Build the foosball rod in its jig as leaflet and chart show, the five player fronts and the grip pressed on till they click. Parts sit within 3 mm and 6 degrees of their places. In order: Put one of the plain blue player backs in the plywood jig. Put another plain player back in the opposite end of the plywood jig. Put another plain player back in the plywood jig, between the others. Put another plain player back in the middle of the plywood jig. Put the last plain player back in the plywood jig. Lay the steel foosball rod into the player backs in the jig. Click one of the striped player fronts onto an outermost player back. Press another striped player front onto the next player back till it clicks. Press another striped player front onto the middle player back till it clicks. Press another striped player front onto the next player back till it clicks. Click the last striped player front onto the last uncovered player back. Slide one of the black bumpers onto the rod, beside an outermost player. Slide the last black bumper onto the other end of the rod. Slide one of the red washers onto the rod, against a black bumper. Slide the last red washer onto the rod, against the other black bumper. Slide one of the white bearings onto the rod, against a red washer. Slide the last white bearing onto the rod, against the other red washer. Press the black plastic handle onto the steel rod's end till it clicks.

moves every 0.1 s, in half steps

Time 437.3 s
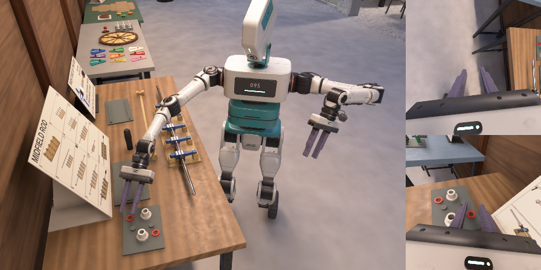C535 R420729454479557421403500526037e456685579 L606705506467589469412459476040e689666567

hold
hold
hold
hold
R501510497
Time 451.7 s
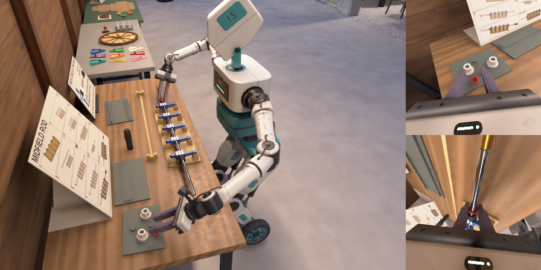C535 R431731676480574436587543523027e512666749 L446728439419557513516500599044e555679481

R512502458
R508502472
R506502478
R504502486
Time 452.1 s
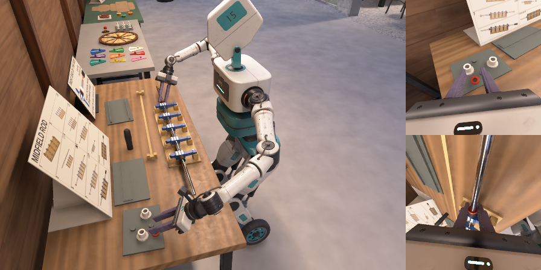C535 R432731671480574436587543523027e511666749 L446728439419557513516500599044e555679481

hold
hold
R500502494
R500502496498498498516
R500502498
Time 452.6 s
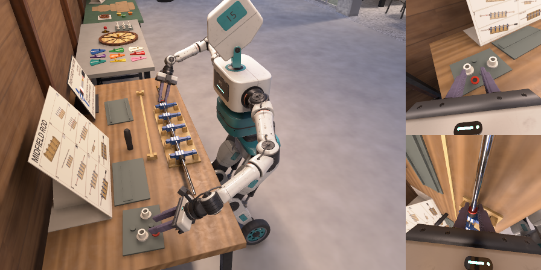C535 R432731671481574436588542523027e510666749 L446728439419557513516500599044e555679481

hold
R498502498
hold
hold
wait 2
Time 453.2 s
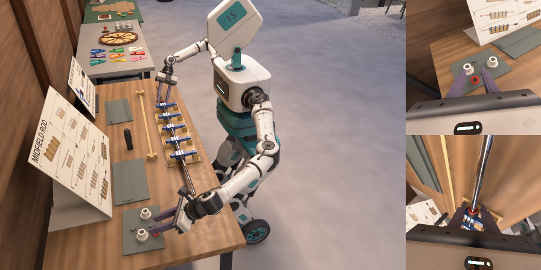C535 R432731671481574436588542523043e510666749 L446728439419557513516500599044e555679481

Re504510500 L498514500e496514500
L496528500
L496534500
L498530498
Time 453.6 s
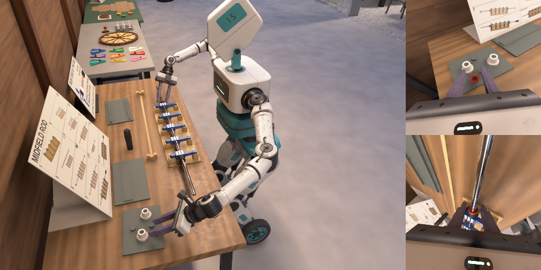C535 R432731671481574436588542523043e510668749 L446733439419557513517500599044e554682481

L500526498
L500518500
L500510502
hold
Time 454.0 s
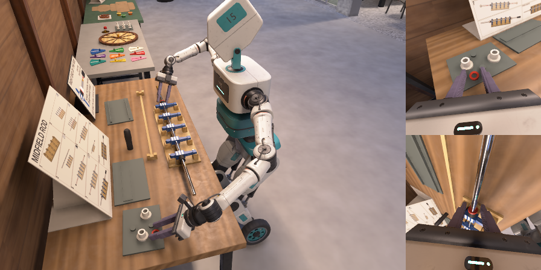C535 R432731671481574436588542523043e510668749 L446737439419557513516500599044e553683481

L502504500
L500504498502500498460
L500504500502500498460
L500504500500500500460
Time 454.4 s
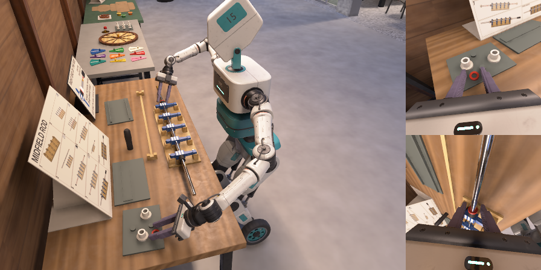C535 R432731671481574436588542523043e510668749 L445737439419557514516499599038e553683481

L502504500498500500462
hold
hold
hold
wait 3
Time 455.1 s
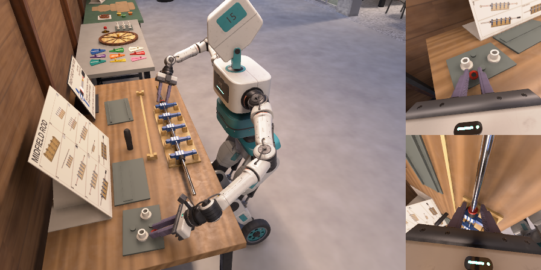C535 R432731671481574436588542523043e510668749 L445737439419557513516500599027e553683481

R512472504 L502472500
R526442506500500502500 L502438500502500498500
R530426506504496506500 L506418502508496496500
R522426502508490510497 L512426506516492492500
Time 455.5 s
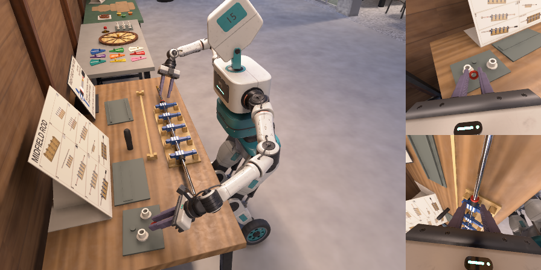C535 R437718672480575437586545526043e516665750 L447724439420559514514496599027e555679480

R502450494512482516500 L516458510522490490500
R486478488514478520500 L522490512528486488500
R478490484516478522500 L524504512530486486500
R476492486516478524500 L524504512530486486500
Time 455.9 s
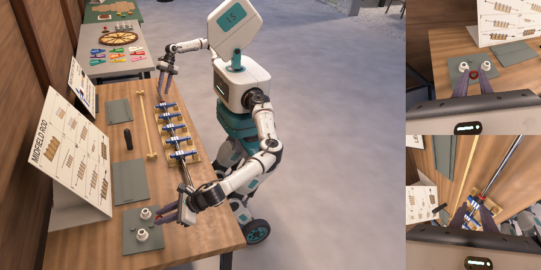C535 R434713669478579443572553544040e513666749 L452721441425563519502474597027e557676480

R478492486516478522500 L524504512530484486500
R478490486516478522500 L524506514530484484500
R476490486516478524500 L524506514528484484500
R478490486516478524500 L524504512528484484500
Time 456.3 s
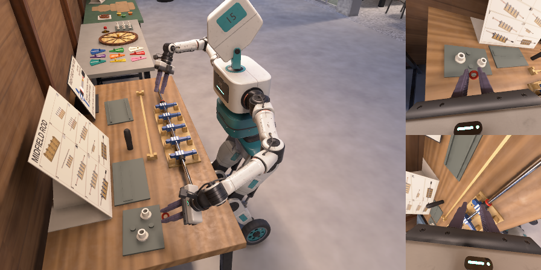C535 R429711666473581449553557562040e505668748 L457722444430567524486454588027e559675480

R478490486516478522500 L524504512528484482500
R476490486516478522500 L524506512528484482500
R476490486516478524500 L524506514526482482500
R478488486516478524500 L524504514526482482500
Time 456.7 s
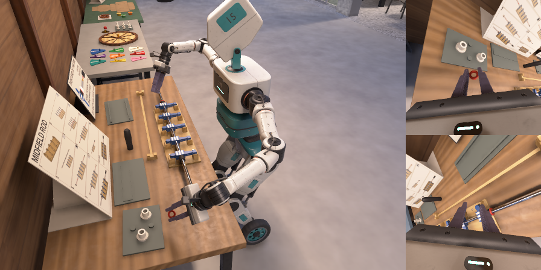C535 R424709663467582454531556577040e498670746 L462723447436571529467440573027e559675480

R478488484516478522500 L524504512526482482500
R476490484516478522500 L524506512526482480500
R476490486516478524500 L524506512524482480500
R478488486516476524500 L524504512524482480500
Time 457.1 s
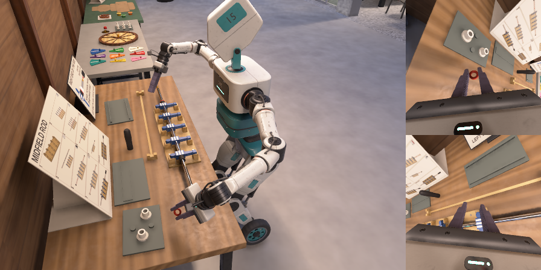C535 R419706660460582458507548587040e492672744 L468724450442574534448434555027e560674480

R478488484516478522500 L526502514524480480500
R476488484516478522500 L524504514522480480500
R476488486518478524500 L526504512522482478500
R476488486516478524500 L526504512522482478500
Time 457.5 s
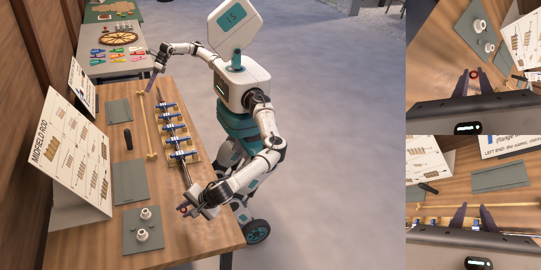C535 R413703657453580461484535592040e486674741 L474725452449577539431436534027e561674480

R478488484516478524500 L524504512522480478500
R478488484516478524500 L524504512520480478500
R476488484516478522500 L524504512520480478500
R476488484516478522500e484498492 L526504514520480476500
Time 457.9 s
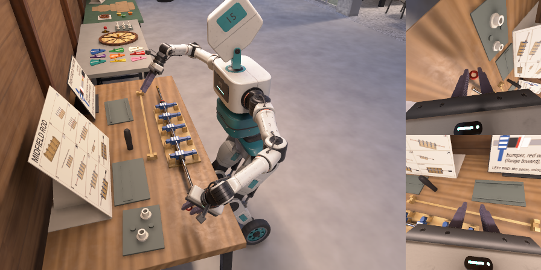C535 R408701653447576463463519591040e482675739 L479726455456578543417446512027e561673480

R478488484516478524500 L526504512518480476500
R480486484516478522500 L524504512518478476500
R482490486514482518500 L524504512518478476500
R484492490510486514500 L524504512518480476500
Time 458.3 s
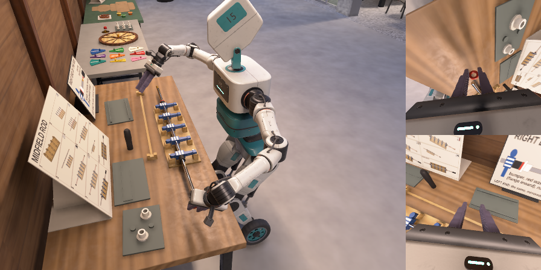C535 R404698650441571462448502585040e479675737 L485727458463580547408462491027e562673480

R492496494504492508500 L526504514516480476500
L522506514516482476500
L510520516512486482500
L498534520508492490500
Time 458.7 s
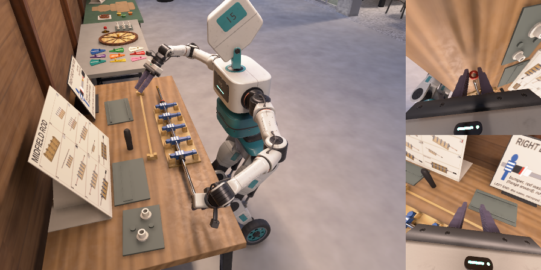C535 R403698649440571462446500584040e479675737 L488730461469580551405478476027e561673480

L496526514
hold
hold
hold
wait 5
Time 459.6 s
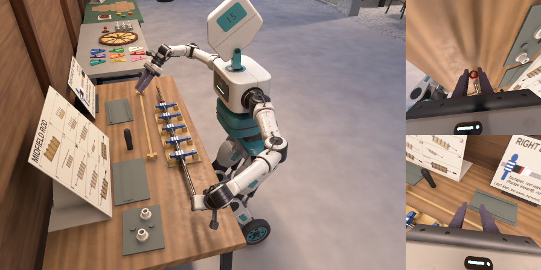C535 R403698649440571462446500584040e479675737 L488732462469580552405479476027e562674480

L496496526498498500500
L491494550
L491494552500498500500
L490498542
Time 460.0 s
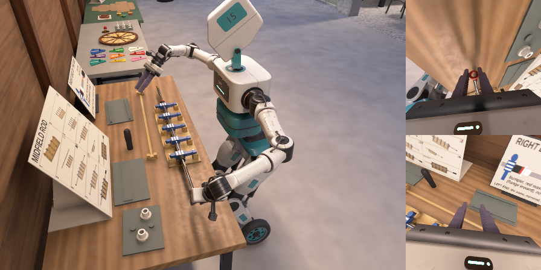C535 R403698650440571462446500584040e479675737 L486731471469580550406479475027e568673481

L494500526
L496498512
L496500508
L496502510
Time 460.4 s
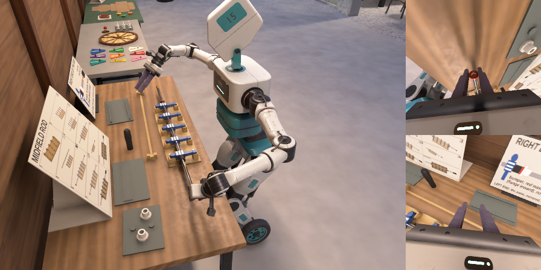C535 R403698649440571462446500584040e479675737 L485731475469580551406479474027e569673481

L498502508
L502500506
L502498506
L500496504
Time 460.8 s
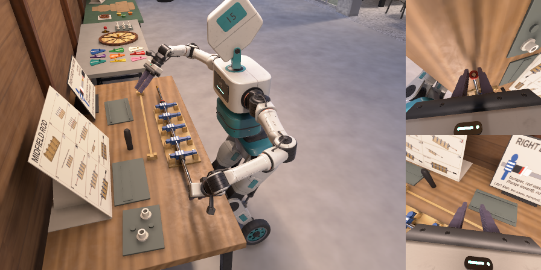C535 R403698649440571462446500584040e479675737 L485731476468580551406479474027e570673481

L498496502
L496496504
L496498506
L498500508
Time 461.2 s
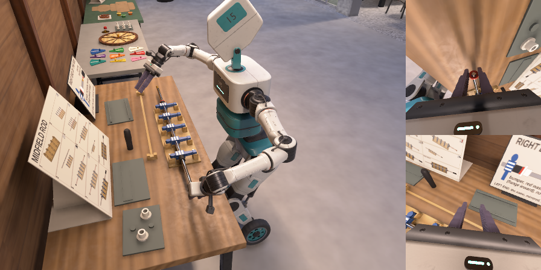C535 R403698649440571462446500584040e479675737 L484731477469580551406479475027e570673481

L500500506
hold
hold
L492500530
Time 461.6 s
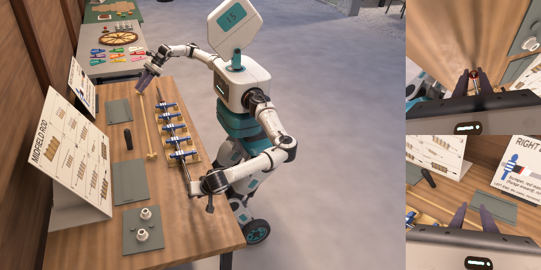C535 R403698649440571462446500584040e479675737 L484731478469580551406479475027e570673481

L485500562
L479500580
L477500586
L477500588
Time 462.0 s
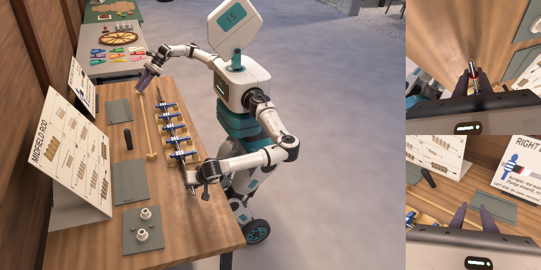C535 R403698649440571462446500584040e479675737 L480731494469580550406479475027e573673481

L477500590
L475500592
L475500590
L477498586
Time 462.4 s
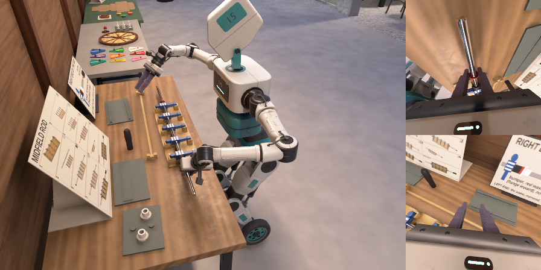C535 R403698649440571462446500584040e479675737 L474731514469580551406479475027e571674481

L479500580
L485500558
L490500538
L492500528
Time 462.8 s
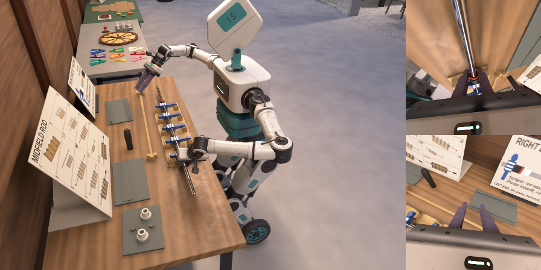C535 R403698649440571462446500584040e479675737 L471731528469580551406479474027e566674480

L494500522
L496500512
hold
hold
